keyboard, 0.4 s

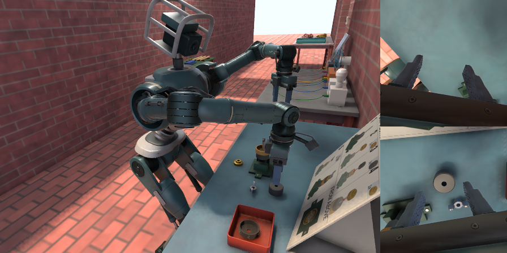R 258 471 636, 0 100 0, -44 0 -90, 66. L 385 356 1012, 0 100 -1, 34 -1 -94, 69. Base. Camera 544, -2 41 91, 100 5 0

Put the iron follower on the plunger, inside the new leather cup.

L> d6 w12 k1
